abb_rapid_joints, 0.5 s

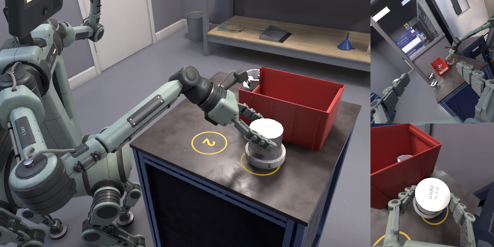R joints 87 73 -79 112 -127 66 54, 658 -387 74, 75 -14 -64, -18 -98 0, 79. L joints 39 63 17 135 -70 60 -15, 408 159 344, 55 -83 -7, -78 -48 -39, 116. Torso joints 226. Camera 396 -961 561, 10 80 -59, 98 -17 -7
T_ROB_R: MoveAbsJ [87.2,73.4,-78.8,111.5,-126.6,66.0,54.4], vmax, fine, tool0;
T_ROB_R: g_MoveTo 79.1;
T_ROB_L: MoveAbsJ [38.5,63.2,17.5,134.9,-70.3,59.7,-15.4], vmax, fine, tool0;
T_ROB_L: g_MoveTo 116.0;
Set_torso [226.2];

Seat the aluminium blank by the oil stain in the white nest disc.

T_ROB_R: MoveAbsJ [87.3,73.2,-78.5,111.2,-126.6,65.9,54.1], vmax, fine, tool0;
T_ROB_R: g_MoveTo 69.8;
T_ROB_L: MoveAbsJ [38.3,63.1,17.8,135.0,-70.2,59.9,-15.4], vmax, fine, tool0;
